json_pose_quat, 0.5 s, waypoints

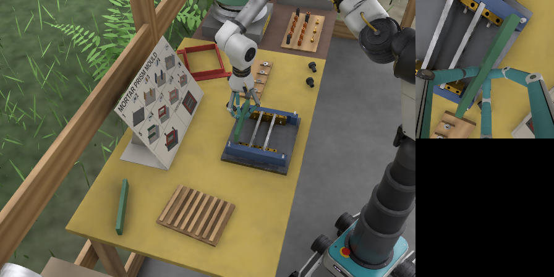R 247 -532 104, -1 0 -100, 51 -86 0, 6, tips 0 -16 198, 5 5 197, -2 5 198. Base. Camera 993 222 1166, -41 -53 -74, -76 65 -4
{"arm": {"position": [0.247, -0.532, 0.104], "rotation": [0.001, -0.964, -0.265, 0.003], "gripper": 0.006, "thumb": [0.000, -0.016, 0.198], "index": [0.005, 0.005, 0.197], "middle": [-0.002, 0.005, 0.198]}, "base": [0.000, 0.000, 0.000]}

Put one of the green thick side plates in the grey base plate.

{"arm": {"position": [0.246, -0.529, 0.102], "rotation": [-0.016, -0.968, -0.248, 0.031], "gripper": 0.038, "thumb": [0.000, 0.014, 0.186], "index": [-0.025, -0.014, 0.179], "middle": [0.029, -0.018, 0.178]}}
